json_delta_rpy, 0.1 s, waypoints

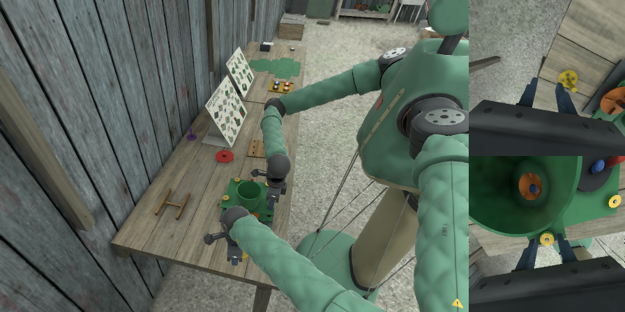R 480 227 134, 0 0 -100, 1 -100 0, 39. L 571 479 121, 0 -1 -100, 19 -98 1, 36. Base. Camera 484 890 944, 17 -73 -66, -97 -24 2

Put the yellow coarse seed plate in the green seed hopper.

{"right": {"position": {"x": 1.2, "y": -1.4, "z": 58.9}, "rotation": {"roll": 0.1, "pitch": 0.2, "yaw": 0.9}}, "left": {"position": {"x": -1.6, "y": -28.2, "z": -1.2}, "rotation": {"roll": 0.2, "pitch": -0.2, "yaw": -0.6}}}
